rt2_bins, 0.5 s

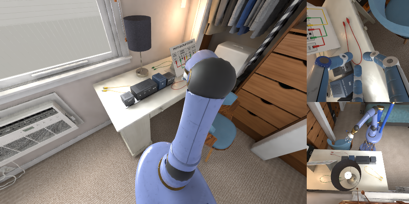R 522 -338 203, 46 -48 -75, -53 53 -66, 25, tips 0 -21 146, 18 10 146, -18 10 146. Base. Camera 14 126 655, 63 -22 -75, -33 -95 0

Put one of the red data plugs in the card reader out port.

0 128 128 128 128 128 128 209 128 128 128 128 128 128 128 128 128 160 33 170
